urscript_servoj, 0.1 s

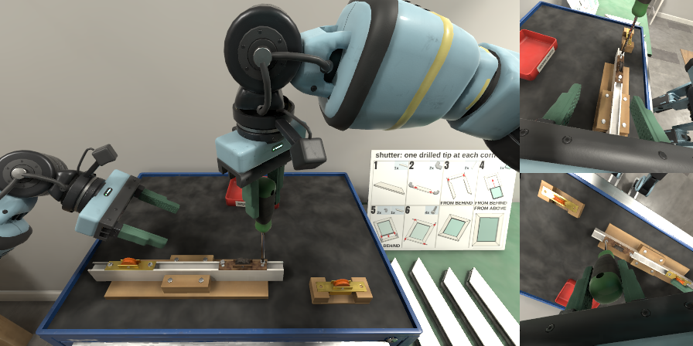R joints 117 14 -82 99 -72 100 -134, 372 -5 229, -1 -1 -100, -67 74 0, 33. L joints 52 55 -31 115 -69 73 -46, 405 174 141, 1 -83 -56, -100 0 -2, 70. Torso joints 502. Base. Head 0 38. Camera 120 0 480, 79 0 -61, 0 -100 0
servoj([2.0434, 0.2450, -1.4231, 1.7338, -1.2595, 1.7397, -2.3394]) # right
rq_move(179) # right
servoj([0.9009, 0.9573, -0.5417, 1.9995, -1.2118, 1.2762, -0.8089]) # left
rq_move(93) # left
set_torso([0.502])
set_base([0.000, 0.000, 0.0000])
set_head([0.0009, 0.6609])

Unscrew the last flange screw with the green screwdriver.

servoj([2.0774, 0.2435, -1.4244, 1.7243, -1.2357, 1.7423, -2.3666]) # right
rq_move(252) # right
servoj([0.9066, 0.9597, -0.5376, 2.0056, -1.2101, 1.2766, -0.8043]) # left
set_torso([0.501])
